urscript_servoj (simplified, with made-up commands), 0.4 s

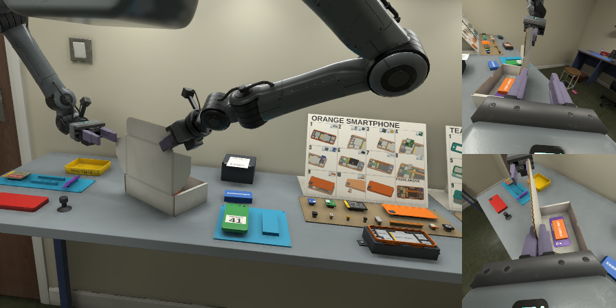R joints 49 43 -113 125 3 -23 -140, 238 46 208, 15 81 -57, 98 -18 1, 6. L joints 42 67 -107 83 -15 76 -168, 241 280 182, -17 -98 -5, -98 17 0, 44. Torso joints 624. Base. Camera -421 -462 458, 86 41 -31, 45 -89 7
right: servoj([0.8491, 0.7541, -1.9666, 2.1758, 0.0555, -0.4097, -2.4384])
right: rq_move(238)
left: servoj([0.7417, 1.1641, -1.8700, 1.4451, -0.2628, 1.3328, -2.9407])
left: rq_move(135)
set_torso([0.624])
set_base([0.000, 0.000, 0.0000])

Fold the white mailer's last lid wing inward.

right: servoj([0.8493, 0.7558, -1.9670, 2.1771, 0.0555, -0.4115, -2.4393])
right: rq_move(255)
left: servoj([0.7015, 1.0642, -1.8082, 1.3317, -0.2294, 1.3925, -2.8830])
set_base([0.000, 0.000, 0.0001])
